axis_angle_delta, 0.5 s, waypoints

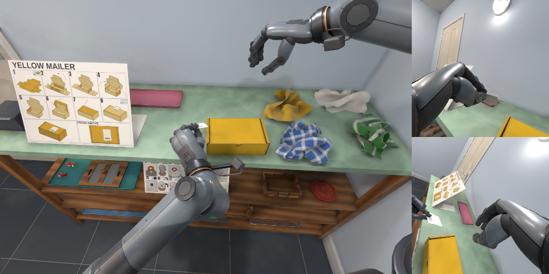R 567 -241 1157, 25 23 -94, 72 60 34, 18, tips 17 30 123, 25 64 125, 6 64 125, -14 64 121. L 530 -58 997, 87 -29 -40, -49 -64 -60, 0, tips 16 -39 123, 24 -49 124, 6 -44 65, -13 -42 58. Base. Camera 128 -15 1396, 67 -13 -73, -19 -98 0

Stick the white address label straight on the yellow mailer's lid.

right position: 0.0 0.0 0.0; rotation: -0.28 -0.38 -0.88 0.6; gripper: 1.7; thumb: 0.0 0.1 0.0; index: 0.0 0.0 0.0; middle: 0.0 0.0 0.0; ring: 0.0 0.0 0.0
left position: 0.0 0.0 0.0; rotation: -0.83 -0.47 -0.28 0.4; thumb: 0.4 -0.7 -0.1; index: 0.0 0.6 -0.2; middle: 0.0 0.0 0.0; ring: 0.0 0.0 -0.1
base: 3.8 -0.4 -13.8
